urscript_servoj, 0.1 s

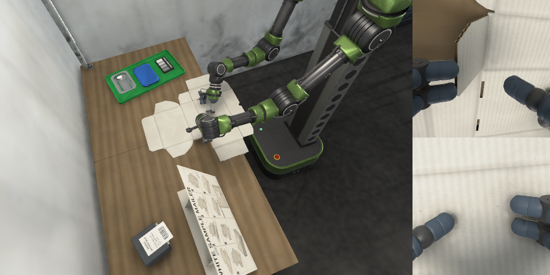R joints -14 13 91 31 -74 93, 627 -53 9, 43 -6 -90, 0 -100 7, 49, tips 0 -32 131, 12 33 132, -12 34 132. L joints 2 41 57 52 -96 94, 698 135 69, 1 -20 -98, 0 -98 20, 39, tips 0 28 129, 12 -27 128, -12 -28 129. Torso joints 633. Base. Camera 857 774 1114, -13 -50 -86, -94 34 -5
servoj([-0.2386, 0.2322, 1.5810, 0.5472, -1.2944, 1.6228]) # right
rq_move(156) # right
set_thumb([0.000, -0.032, 0.131]) # right
set_index([0.012, 0.033, 0.132]) # right
set_middle([-0.012, 0.034, 0.132]) # right
servoj([0.0425, 0.7105, 0.9933, 0.9034, -1.6793, 1.6492]) # left
rq_move(177) # left
set_thumb([0.000, 0.028, 0.129]) # left
set_index([0.012, -0.027, 0.128]) # left
set_middle([-0.012, -0.028, 0.129]) # left
set_torso([0.633])
set_base([0.000, 0.000, 0.0000])

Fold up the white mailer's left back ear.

servoj([-0.2416, 0.2340, 1.5472, 0.5461, -1.2764, 1.6154]) # right
rq_move(147) # right
set_thumb([0.000, -0.040, 0.133]) # right
set_middle([-0.012, 0.028, 0.133]) # right
servoj([-0.0128, 0.7189, 0.9881, 0.9196, -1.6486, 1.6892]) # left
rq_move(185) # left
set_thumb([0.000, 0.029, 0.129]) # left
set_index([0.012, -0.024, 0.129]) # left
set_middle([-0.012, -0.022, 0.129]) # left
set_torso([0.631])
set_base([0.000, 0.000, -0.0011])
